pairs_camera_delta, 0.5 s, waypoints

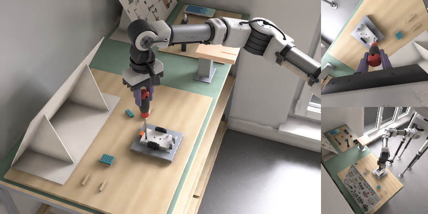R -50 -24 1134, -1 72 69, -79 42 -45, 31. Base. Camera 1841, 0 -72 -70

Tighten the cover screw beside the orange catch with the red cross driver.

position x=+3 y=+0 z=+3 rotation rx=+0.0 ry=+23.8 rz=+23.0 grip=-9 | base forward=+0 left=+0 turn_left=+0.0
